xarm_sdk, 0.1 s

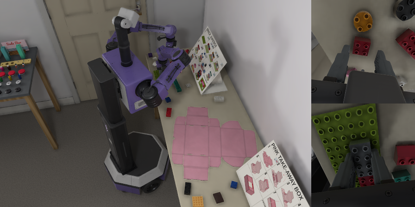R 375 150 25, 0 0 -100, 94 -35 0, 30. L 543 311 46, 0 0 -100, -75 -66 0, 47. Base. Camera -421 -1233 1479, 31 60 -74, 86 -51 -5
right.set_servo_cartesian([375.3, 150.0, 24.8, -179.9, -0.3, 69.6])
right.set_gripper_position(275)
left.set_servo_cartesian([543.1, 311.1, 46.5, -179.7, 0.0, -48.4])
left.set_gripper_position(429)
base.move(0.0, 0.0, 0.0)

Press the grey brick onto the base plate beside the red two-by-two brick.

right.set_servo_cartesian([375.7, 149.4, 14.3, -180.0, -0.1, 69.6])
right.set_gripper_position(186)
left.set_servo_cartesian([544.3, 311.8, 45.7, -179.9, 0.0, -48.4])
base.move(-0.2, 0.0, 0.0)
